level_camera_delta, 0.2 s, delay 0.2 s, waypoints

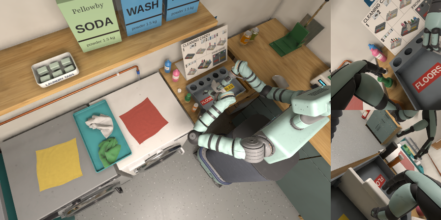R 468 1128 661, -3 100 1, -82 -2 -58, 42, tips 12 12 104, 18 66 105, 3 67 105. L 345 1058 535, 0 100 0, 59 0 -81, 81, tips 13 10 103, 18 -89 104, 3 -90 105. Base. Camera 1234, 4 92 39, 100 -4 0

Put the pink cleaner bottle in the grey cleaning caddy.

R500467500500499500499t500500500i500500500m500500500 L501500500
